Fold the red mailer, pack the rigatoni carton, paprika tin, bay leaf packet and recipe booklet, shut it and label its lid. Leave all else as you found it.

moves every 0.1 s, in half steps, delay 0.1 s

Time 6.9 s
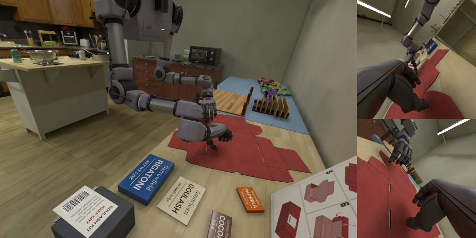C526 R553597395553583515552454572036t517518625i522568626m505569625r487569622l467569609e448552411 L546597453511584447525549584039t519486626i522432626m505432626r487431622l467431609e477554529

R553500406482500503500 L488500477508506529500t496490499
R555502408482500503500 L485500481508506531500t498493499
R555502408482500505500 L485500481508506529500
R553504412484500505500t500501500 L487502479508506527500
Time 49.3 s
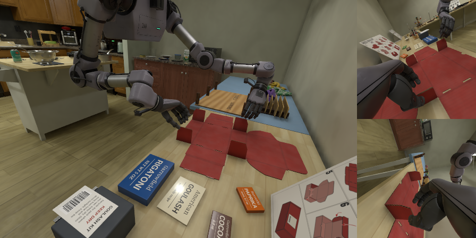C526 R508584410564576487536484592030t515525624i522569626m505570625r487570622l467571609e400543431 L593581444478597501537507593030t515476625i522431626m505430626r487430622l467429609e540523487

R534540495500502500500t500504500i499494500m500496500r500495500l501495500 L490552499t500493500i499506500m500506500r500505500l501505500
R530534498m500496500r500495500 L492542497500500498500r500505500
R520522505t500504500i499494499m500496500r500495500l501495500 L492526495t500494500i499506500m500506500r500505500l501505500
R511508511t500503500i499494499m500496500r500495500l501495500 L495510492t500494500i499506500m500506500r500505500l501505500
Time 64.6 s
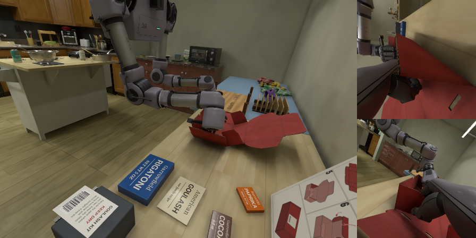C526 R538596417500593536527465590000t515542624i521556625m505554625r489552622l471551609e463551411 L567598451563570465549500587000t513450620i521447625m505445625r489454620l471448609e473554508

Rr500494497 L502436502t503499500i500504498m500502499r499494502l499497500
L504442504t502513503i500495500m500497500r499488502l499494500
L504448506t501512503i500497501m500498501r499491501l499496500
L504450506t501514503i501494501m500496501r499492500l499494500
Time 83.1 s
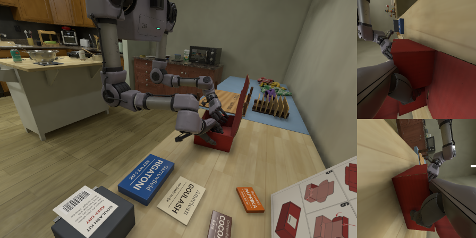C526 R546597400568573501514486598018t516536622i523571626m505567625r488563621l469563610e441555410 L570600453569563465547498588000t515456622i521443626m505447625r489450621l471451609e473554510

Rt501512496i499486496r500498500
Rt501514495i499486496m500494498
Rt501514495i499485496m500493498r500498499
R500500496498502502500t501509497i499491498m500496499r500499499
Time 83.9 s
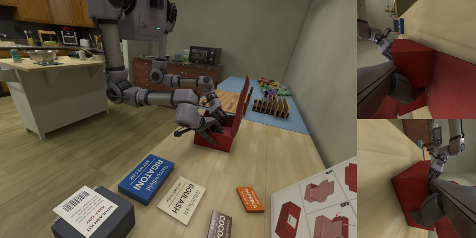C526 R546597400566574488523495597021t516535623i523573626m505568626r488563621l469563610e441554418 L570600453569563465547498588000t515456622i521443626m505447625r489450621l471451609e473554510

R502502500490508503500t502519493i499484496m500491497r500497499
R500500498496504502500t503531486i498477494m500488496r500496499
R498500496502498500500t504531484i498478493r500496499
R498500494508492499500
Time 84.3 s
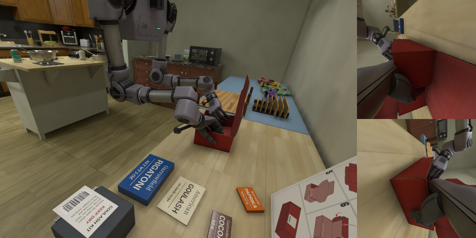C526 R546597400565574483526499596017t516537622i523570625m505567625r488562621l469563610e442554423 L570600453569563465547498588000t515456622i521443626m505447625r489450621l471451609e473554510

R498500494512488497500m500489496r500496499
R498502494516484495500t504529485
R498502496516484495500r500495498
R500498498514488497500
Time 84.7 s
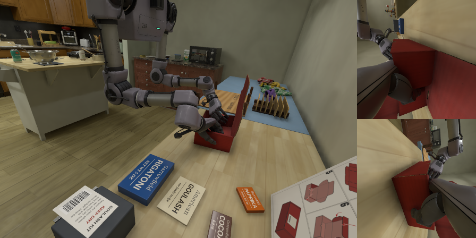C526 R546597399567574494518491598010t516540621i522566625m505564624r488562621l469563610e441554416 L570600453569563465547498588000t515456622i521443626m505447625r489450621l471451609e473554510

R500498500512490497500t503526487i499483495m500490497r500495498l500498500
Rt504526487i499489497
R496500504498502502500t504527486m500494498r500496499
R498498506492508503500
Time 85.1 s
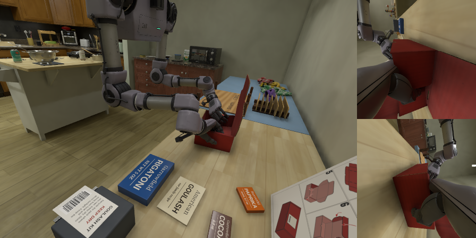C526 R547597399568573500514486598004t516542621i522561624m505560624r488560620l469562610e441555410 L570600453569563465547498588000t515456622i521443626m505447625r489450621l472451609e473554511

R498500506r500495499l500498499
hold
Rr500494498l500497499
Rl500499500
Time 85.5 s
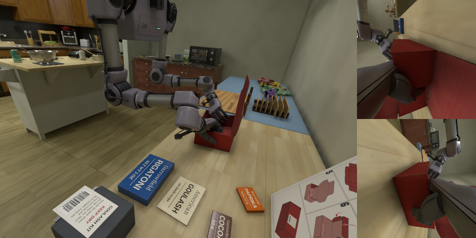C526 R546597399567574495518490598004t515542621i522561624m505560624r488560621l469561609e441555414 L570600453569563465547498588000t515456622i521443626m505447625r489450621l472451609e473554511

R500500504500502500500t502517493i500493498m500496499r500496499
R500502506494506502500t500503499i500499500m500499500r500499500l499500500
R500502506490510503500t500499500i500501500m500501500r500501500
R502502506488514503500l500501500
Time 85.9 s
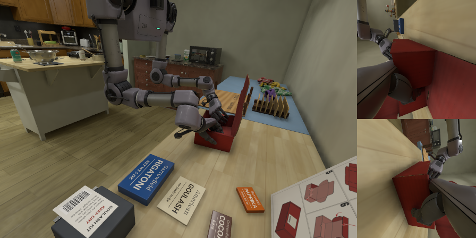C526 R546597399567574491520493598006t515540622i522561624m505561625r488560621l469561609e441554415 L570600453569563465547498588000t515456622i521443626m505447625r489450621l472451609e473554511

R502500506488514503500t501505500i500498500m500499500r500499500l500498500
R500500504490508503500t502519493i499491497m500494498
R500500502496502502500t504531484i499484494m500491496r500496499
R498500500504498498500t505531483i499485494m500491496r500495498
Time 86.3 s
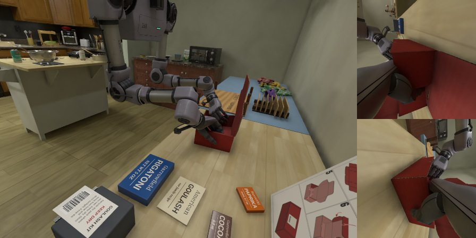C526 R546597399564574481527501596005t515541622i522560624m505560624r488560621l469560609e442554424 L570600453569563465547498588000t515456622i521443626m505447625r489450621l472451609e473554510

R498500500510492497500i499484494l500499500
R498500498514486497500l500498500
R498500498516484495500
R498502500516486495500l500497499
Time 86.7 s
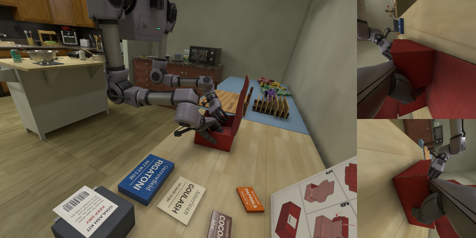C526 R546597399566574491521494598004t515542622i522560624m505560624r488560621l469560609e442554418 L570600453569563465547498588000t515456622i521442626m505447625r489450621l472451609e473554511

R498500500514488495500
R500500500512490497500
hold
R498498504498504500500t505529485i499485494m500492497r500496499l500498499
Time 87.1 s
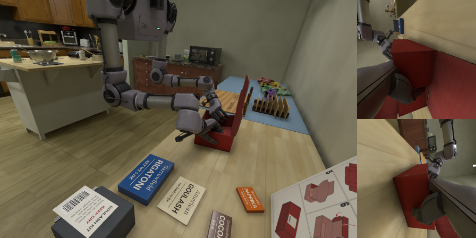C526 R547597399568573501514486598004t515541622i522560624m505560624r488560621l469561609e442555410 L570600453569563465547498588000t515456622i521442626m505447625r489450621l472451609e473554511

R498498504492508501500i499486494
R498500504t505530484i499484494m500491496
Rr500495498l500498500
Rl500499500
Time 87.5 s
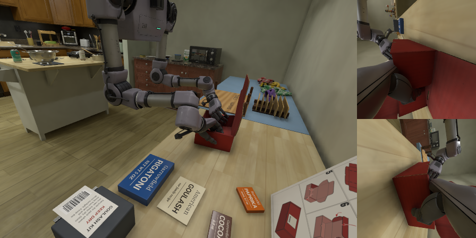C526 R546597399567574495518490598003t515542622i522560624m505560625r488560622l469561609e441555414 L570600453569563465547498588000t515456622i521442626m505447625r489450621l472451609e473554511

hold
L498510500t502483492i499513495m500506497r500502499l499500500
Rt505528485l500498500 L498506500t500497499i500502499m500501499r500501500
L498500500t500501500i500499500m500499500r500499500
L498496502l500499500
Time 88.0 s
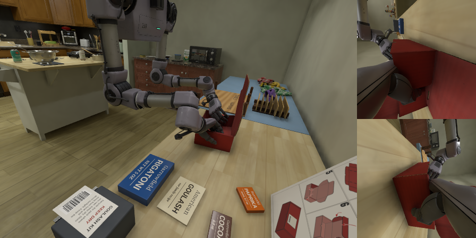C526 R546597399567574496517490598004t515542622i522560625m505560625r488560621l469561609e441555413 L570599453569563465547498588000t515458623i522441626m505446625r489450621l471451609e473554511

Ri499485493l500497499 L500492502t500501500m500499500r500499500l500498500
L500490500i500500499r500498500
L500488502498500502500t499503500i500497500m500496500r500496500l499496500
L497484508501496518500t499510500i501493499m500492499r499489500l498490500
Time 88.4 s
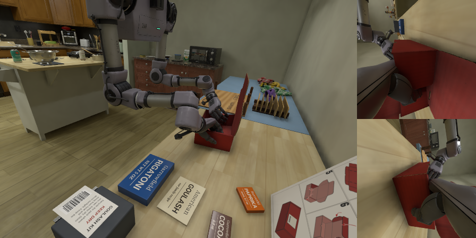C526 R546597399567574496517490598004t515542622i522561624m505560625r488560621l469560609e441555414 L569598453570561463547498588002t516460623i522440626m505445625r489448621l471449609e472554511

L495478516504492530500t499515501i501491499m500489500l497486501
Rt504527486l500499500 L495474518505490536500t500515501i501491499m500488500r499488500l497484501
L495474518505490538500t500512501i501491500m500489500r499489500l498489501
L499464516505494538500t500511500i501491500m500489500r499488501l498489500
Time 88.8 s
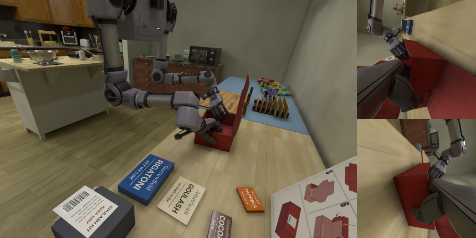C526 R546597399567574496517490598004t515542622i522561624m505560625r488560621l469560609e441555414 L568594456558575469542505590030t515475624i523430625m505431625r488435621l468432610e474554512

L499452514505498540500t500510500i501492500m500490500r499487501l498489500
L499438514505502538500r499491500
R500500498 L501440520503504538500
R497500492506500498500 L505456536499504540500
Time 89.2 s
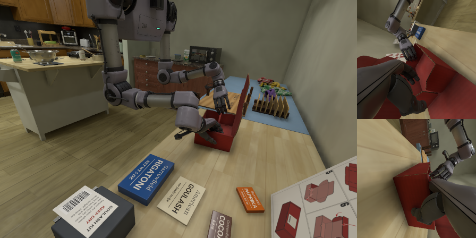C526 R546597399567574496517490598004t515542622i522561624m505560625r488560621l469561609e441555413 L566582460532590472539514591051t515487624i523420625m505420625r486420622l465420610e487554515

R495500488510500497500 L512474557495504540500l500499500
R495500486510500495500 L517490573493504540500
R495500486510500495500 L520500584491504539500
R495500486510500497500 L522506588491504539500
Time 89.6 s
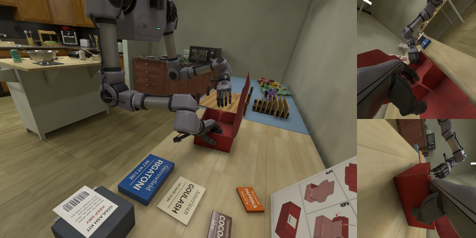C526 R545597397569572500517483597004t515542622i522561624m505560625r488560621l469561609e439554407 L568579473506595468535528589052t515487624i523420625m505420625r486420621l465419610e502549537

R495500486510500497500 L524516586489504535500
L524538580488502525500
L521560568487502517500
L513574545489500509500
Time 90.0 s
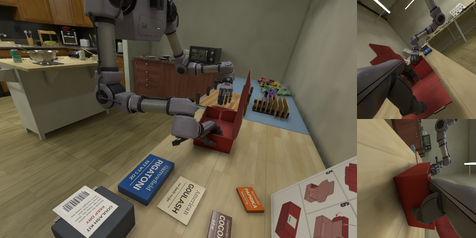C526 R545597395570571503517479596004t515542622i522561624m505560625r488560621l469560609e438554403 L572584488488592462531540586052t515487624i523420625m505420625r486420621l465419610e510543547

L506566523492500503500
L502538506
hold
R500500500
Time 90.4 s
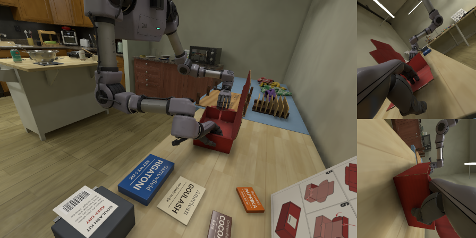C526 R545597395570571503517479596004t515542622i522561624m505560625r488560621l469560609e438554403 L573595492485589457530546584052t515487624i523420625m505420625r486420621l465419610e514542545

L500500500
Rt503522489i499487495m500492496r500497499 L497500490500500500500
Rt503517493i499490497m500494497 L488500467
R502500502498500500500t502513495i499492498m500495498r500498499 L482496451t500499500m500501500l500501500
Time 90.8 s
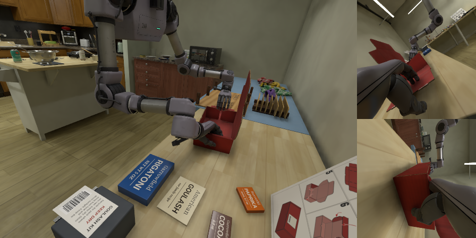C526 R545597395570571503517479596004t515542622i522561624m505560625r488560621l469561609e438554403 L572595490485589457530545584052t515487624i523420625m505420625r486420621l465419610e513543544

R502502504492500503500t502511496i499493498 L480484448502500500500
R503502508486502505500t501510496m500496498 L487470461504500498500m500500501r500501500
R505504512481506507500t501509497i500495498r500499500 L491454465506500498500t501494500i500502500m500501500r500505500l501504500
R505508512479510507500m500497498l501500500 L489446465506500498500t501489499i500505500m500502499l501505500
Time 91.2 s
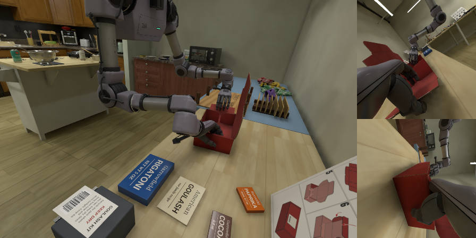C526 R545597396569573498518486597005t515540623i522560625m505560625r488560621l469560609e439554407 L569591482486590459530543585052t515488624i523420625m505420626r486420621l465420610e510545541

R503514510477516508500t502509497i500496499l501500500 L487436463504500498500t501486499i500506500m500503499r500504500
R501520508477520508500t502508497i500497499m500498499 L485434461502500498500t500501500i500500501m500501500r500498500l500498500
R501524508479520507500 L485440457502500498500t500505501i500498500
R499522508486516505500r500499500 L485454457502500500500t500506501r500498500
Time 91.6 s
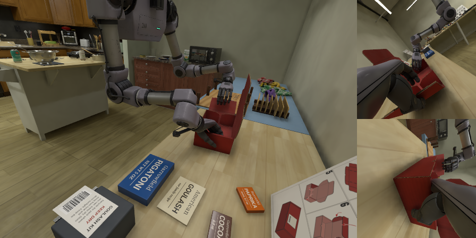C526 R546599396564574479529502596006t514539623i522560624m505560624r488559621l469560609e441554420 L566578474487592462531540586044t515482624i523424626m505422625r487423621l466423610e508546540

R500518506494512502500m500499500 L490470469502500500500t500502501i500499500
Rr500499500 L495486486
R498514504 Lt499498500
Rt503509497i500498500 Lt499497500
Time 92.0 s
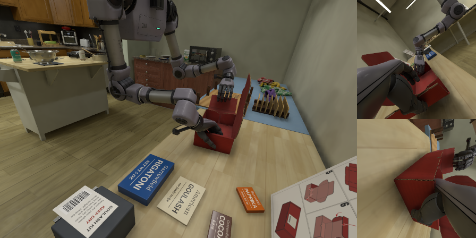C526 R546600396561574472535506593006t514539623i522560624m505560624r488559621l469560609e442553427 L565573469487592463531539587051t515488625i523422626m505422625r486422621l465422610e507548535

Lt499496500
Lt499496499
Ri500498499 L497494492t499496499
Rt504509497 L488482469t500496499
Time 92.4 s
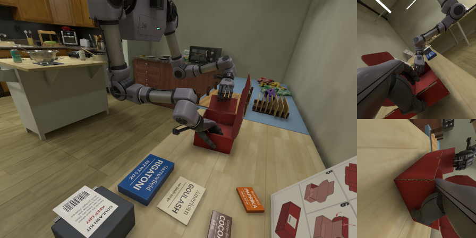C526 R546601396561574472535506593006t514539623i522560624m505560624r488558621l469560609e442553427 L564572468487592463530539587048t515485624i523422626m505422625r486422621l465422610e507548534

L480472446502500498500
L477472434t500497500
L477478434
L477488436
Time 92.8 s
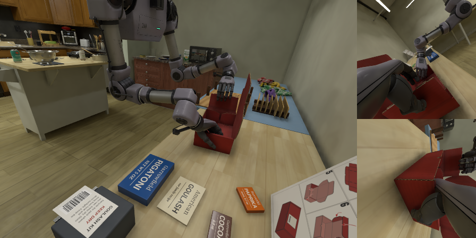C526 R546601396561574472535506593006t515539623i522560624m505560624r488558621l469560609e442553427 L561568458488593464531538587046t515484624i523422626m505422625r486422621l465422610e504551524

L480494446
Rt503510497 L486498467
L493498485
hold
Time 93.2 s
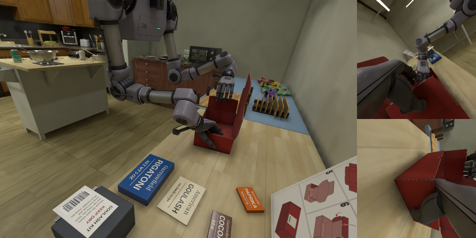C526 R546601396561574472535507593006t515539623i522560624m505560624r488558621l469560609e442553427 L557567448488593464531538587046t515484624i523422626m505422625r486422621l465422610e500552510

Rm500500501 Lt500498500
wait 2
Rm500499499
hold
L500502502
L500502504
hold
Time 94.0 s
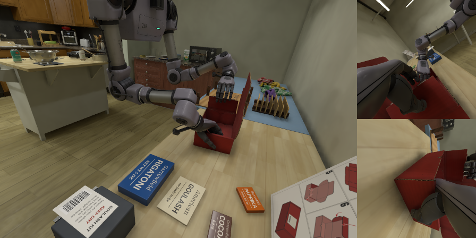C526 R546601396561574472536507593006t515539623i522560624m505560624r488558621l469560609e442553427 L557567448488593464531538587047t515484624i523422626m505422625r486422621l465422610e500552509

hold
hold
L492510473
R498512504 L486522451502502500500
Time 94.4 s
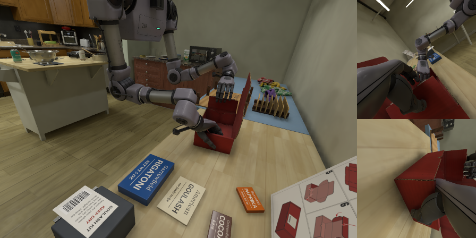C526 R546601396561574472536507593006t515539623i522560624m505560624r488558621l469560609e442553427 L557567448488593464531538587047t515484624i523422626m505422625r486422621l465422610e500552510

Rt503511496i500499500r500499500 L484540443
R498512504m500498500 L487554459
Ri500498500 L490564477t500496499
Rr500498499 L493562489
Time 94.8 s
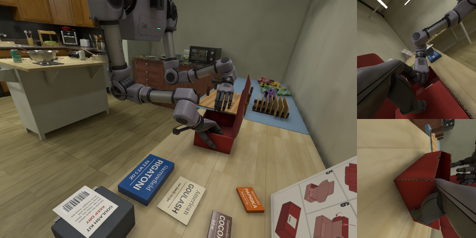C526 R546601397560574471536507593006t515539623i522560624m505559625r488558622l469560609e442553427 L555575439487593465532537587047t515485624i523422626m505422625r486422621l465422610e496551498

L496544498
Rm500499499 L498524500
Rr500499500 L498510500
Lt500501501
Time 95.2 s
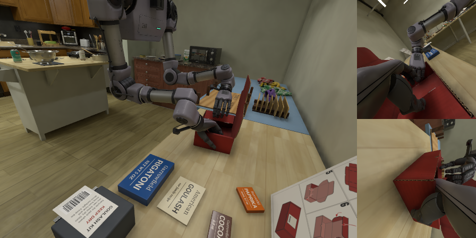C526 R546601397560574471536507593006t515539623i522560624m505560625r488558621l469560609e442553428 L554583438487593465532537587044t515481624i523422626m505422625r486422621l465422610e495551498

Lt500502501
Rr500498499 Lt500503501
hold
L500490504498500500500t500505500i500498500m500498500r500498500l500498500
